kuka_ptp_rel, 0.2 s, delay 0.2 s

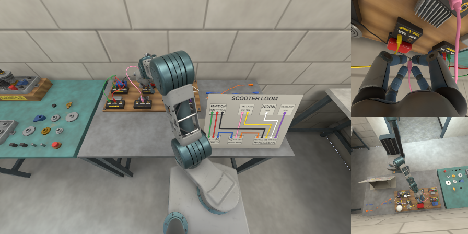R joints -45 15 23 104 1 10 -47, 671 391 977, 60 32 -73, 8 89 46, 23, tips 0 -21 156, 20 0 156, 0 20 156, -20 0 156. Torso joints 576. Base. Head 2 56. Camera 11 166 1536, 55 2 -83, 3 -100 0

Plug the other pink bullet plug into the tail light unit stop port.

PTP_REL {A1 0.10, A2 -0.10, A3 0.35, A4 -0.07, A5 0.11, A6 -0.16, A7 -0.36}
GRIP(21.8)
